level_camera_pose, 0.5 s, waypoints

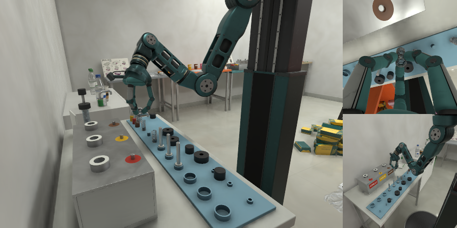R -128 206 688, -5 100 -5, 42 6 91, 17, tips 0 -14 153, 15 9 153, -17 10 152. Base. Camera 376, -1 31 95, 100 4 0
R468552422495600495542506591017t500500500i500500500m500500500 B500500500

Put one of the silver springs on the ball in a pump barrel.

R462539373489599489541515590002t500507497i491495495m509495495
